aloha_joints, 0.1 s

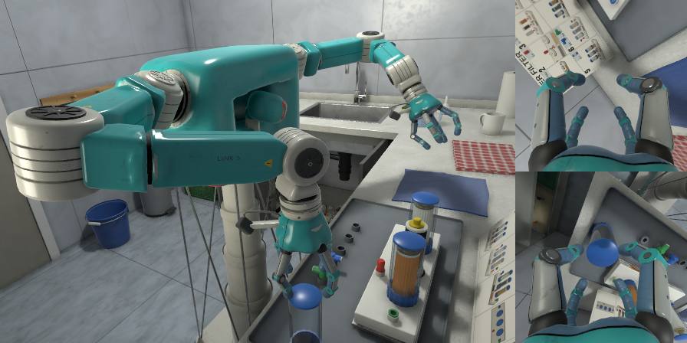R joints 64 78 -69 118 86 -78 -20, 402 -329 181, 5 1 -100, 25 97 3, 67, tips 0 -41 123, 40 0 123, 0 40 123, -40 0 123. L joints 68 78 -71 123 -121 50 -104, 505 256 248, 59 -26 -76, -80 -14 -58, 62, tips 0 37 123, 38 0 123, 0 -38 123, -38 0 123. Torso joints 528. Base. Camera 603 -714 566, -54 74 -40, 82 56 -7
[1.193, 1.356, -1.241, 2.141, -2.104, 0.873, -1.814, 0.49, 0.000, 0.037, 0.123, 0.038, 0.000, 0.123, 0.000, -0.038, 0.123, -0.038, 0.000, 0.123, 1.120, 1.357, -1.208, 2.064, 1.501, -1.353, -0.355, 0.53, 0.000, -0.041, 0.123, 0.040, 0.000, 0.123, 0.000, 0.040, 0.123, -0.040, 0.000, 0.123, 0.528, 0.000, 0.000, 0.000]

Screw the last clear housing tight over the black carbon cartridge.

[1.033, 1.533, -1.173, 2.179, -2.227, 0.636, -1.684, 0.49, 0.000, 0.038, 0.123, 0.038, 0.000, 0.123, 0.000, -0.037, 0.123, -0.038, 0.000, 0.123, 1.117, 1.337, -1.220, 2.038, 1.516, -1.371, -0.429, 0.54, 0.000, -0.041, 0.123, 0.040, 0.000, 0.123, 0.000, 0.041, 0.123, -0.041, 0.000, 0.123, 0.528, 0.000, 0.000, 0.000]
